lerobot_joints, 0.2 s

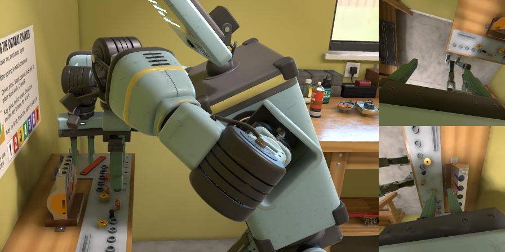R joints 130 7 -90 90 -77 92 -17, 457 34 158, 0 -1 -100, 99 17 0, 26. L joints 156 67 -95 124 120 -106 61, 352 306 267, 1 0 -100, 0 -100 0, 110. Torso joints 409. Base. Camera 310 1020 608, -12 -93 -34, -99 11 4
{"right_j1.pos": 129.9, "right_j2.pos": 7.3, "right_j3.pos": -90.4, "right_j4.pos": 89.7, "right_j5.pos": -76.8, "right_j6.pos": 91.9, "right_j7.pos": -17.2, "right_grip.pos": 24, "left_j1.pos": 155.8, "left_j2.pos": 67.0, "left_j3.pos": -95.2, "left_j4.pos": 123.9, "left_j5.pos": 120.4, "left_j6.pos": -106.5, "left_j7.pos": 60.7, "left_grip.pos": 100, "t1.pos": 408.7, "forward.pos": 0.0, "left.pos": 0.0, "turn_left.pos": 0.0}

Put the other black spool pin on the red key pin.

{"right_j1.pos": 127.6, "right_j2.pos": 6.0, "right_j3.pos": -91.9, "right_j4.pos": 97.0, "right_j5.pos": -78.9, "right_j6.pos": 88.5, "right_j7.pos": -9.1, "right_grip.pos": 24, "left_j1.pos": 155.8, "left_j2.pos": 67.0, "left_j3.pos": -95.2, "left_j4.pos": 123.9, "left_j5.pos": 120.4, "left_j6.pos": -106.5, "left_j7.pos": 60.7, "left_grip.pos": 100, "t1.pos": 408.7, "forward.pos": 0.0, "left.pos": -0.1, "turn_left.pos": 0.0}
